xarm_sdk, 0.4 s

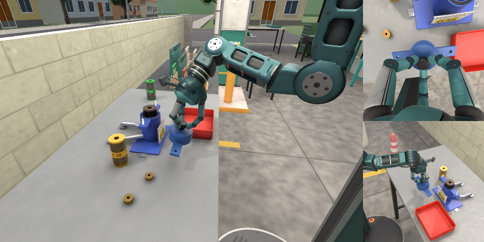R 387 98 141, 19 6 -98, -8 -99 -8, 23, tips 0 -21 152, 17 10 152, -17 10 152. Base. Camera 25 518 461, 57 -65 -49, -75 -66 1
arm.set_servo_cartesian([386.6, 98.0, 141.1, -175.4, -10.8, -5.6])
arm.set_gripper_position(130)
arm.move_thumb(0.0, -20.5, 152.4)
arm.move_index(16.7, 9.7, 152.3)
arm.move_middle(-16.5, 9.5, 151.7)
base.move(0.0, 0.0, 0.0)

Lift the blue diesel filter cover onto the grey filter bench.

arm.set_servo_cartesian([359.2, 97.7, 74.3, -179.7, -0.5, -5.1])
arm.set_gripper_position(44)
arm.move_thumb(0.0, 1.5, 140.4)
arm.move_index(-11.0, -5.2, 134.3)
arm.move_middle(7.5, -3.5, 135.7)
base.move(-0.1, 0.0, 0.0)
